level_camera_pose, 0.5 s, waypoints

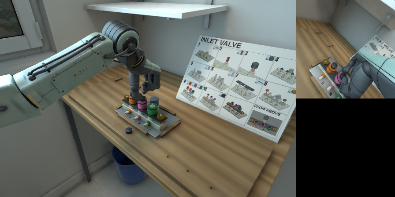R -24 329 561, 0 100 0, 48 0 88, 7, tips 22 37 129, 24 73 131, 8 53 89, -13 48 79. Base. Camera 448, -1 52 86, 100 2 0
R494582390500600500548500588007t500500500i500500500m500500500r500500500 B500500500

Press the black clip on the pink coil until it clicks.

R494583390501600501548499588000t500506500i502490500r500500499
